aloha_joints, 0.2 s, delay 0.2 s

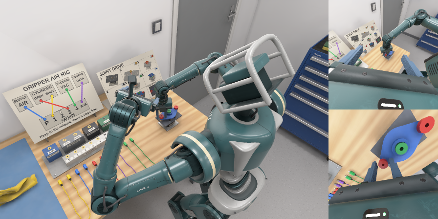R joints 99 6 -111 83 -78 72 105, 457 24 909, 0 -1 -100, -53 -85 1, 34. L joints 50 68 17 129 -64 87 -1, 317 238 1285, 57 -69 -43, -81 -54 -21, 110. Torso joints 394. Base. Camera -188 565 1818, 53 -46 -71, -64 -77 2
[0.872, 1.180, 0.294, 2.258, -1.121, 1.518, -0.011, 1.00, 1.723, 0.106, -1.937, 1.449, -1.368, 1.253, 1.836, 0.31, 0.394, 0.000, 0.000, 0.000]

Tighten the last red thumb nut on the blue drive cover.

[0.872, 1.180, 0.295, 2.259, -1.121, 1.518, -0.011, 1.00, 1.752, 0.114, -1.916, 1.459, -1.346, 1.281, 1.833, 0.31, 0.394, 0.000, 0.000, 0.000]
